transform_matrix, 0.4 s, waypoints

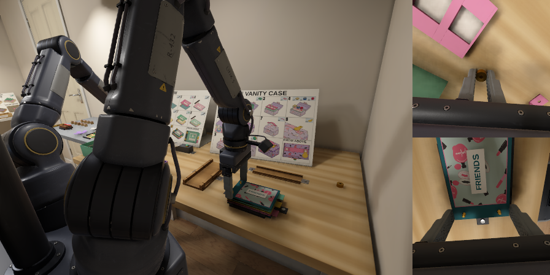R 392 -209 37, 0 0 -100, -100 0 0, 89. L 458 438 14, 0 0 -100, 50 -87 0, 17. Base. Camera -58 -430 369, 77 54 -33, 55 -83 -7
right matrix: 0.001 -1.000 -0.003 0.392 -1.000 -0.001 0.000 -0.209 0.000 0.003 -1.000 0.037; gripper: 0.089
left matrix: 0.866 0.501 -0.005 0.458 0.501 -0.866 -0.001 0.438 -0.005 -0.001 -1.000 0.014; gripper: 0.017
base: 0.000 0.000 0.000

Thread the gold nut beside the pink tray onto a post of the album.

right matrix: 0.001 -1.000 -0.002 0.393 -1.000 -0.001 -0.001 -0.209 0.001 0.002 -1.000 0.036; gripper: 0.103
left matrix: 0.865 0.501 -0.004 0.458 0.501 -0.865 -0.001 0.438 -0.004 -0.001 -1.000 0.014; gripper: 0.010
